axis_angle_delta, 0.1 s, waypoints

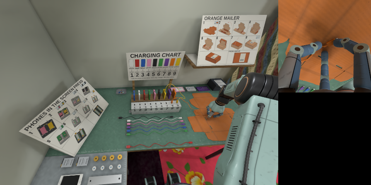R 410 -401 21, -2 -6 -100, -100 -8 3, 25, tips 0 -16 147, 26 15 145, -14 8 146. Base. Camera 54 201 695, 70 -8 -71, -12 -99 0

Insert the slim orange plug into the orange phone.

position: 0.0 0.1 -0.3; rotation: 0.98 -0.17 0.02 0.5; gripper: 2.7; thumb: 0.0 0.0 0.0; index: 0.3 0.1 0.2; middle: 0.0 0.0 0.0
base: 0.0 0.0 0.0
